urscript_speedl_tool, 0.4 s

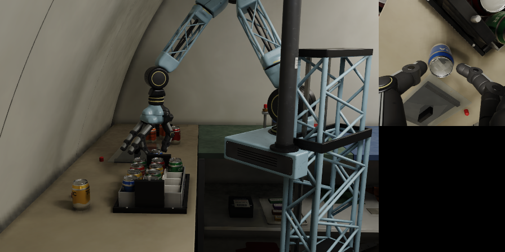R -131 415 1471, -2 100 -1, -80 -3 -59, 52, tips 0 -39 175, 30 125 157, 0 37 178, -30 124 157. Base. Camera 1362, 0 22 98, 100 0 0

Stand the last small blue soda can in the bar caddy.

speedl(in_tool([0.002, 0.000, 0.011, 0.00, 0.00, 0.00]), a=5)
rq_move(208)
set_thumb([0.000, 0.003, 0.001])
set_index([0.000, -0.003, 0.003])
set_middle([0.000, -0.009, -0.002])
set_ring([0.000, 0.000, 0.000])
set_base([0.000, 0.000, 0.000])
